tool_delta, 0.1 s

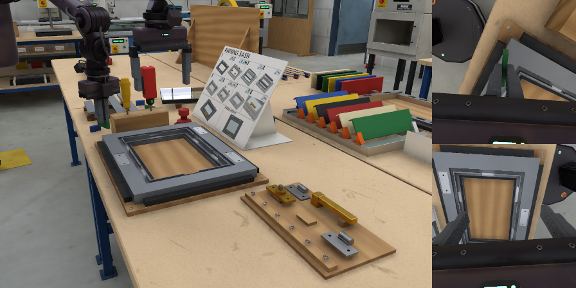R -121 185 840, 0 100 0, -83 0 -55, 110. L -343 348 1071, -1 100 0, 66 0 75, 6. Base. Camera 452, 0 37 93, 100 0 0

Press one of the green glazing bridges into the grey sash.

R500500500 L442507504499500528494 B500500500
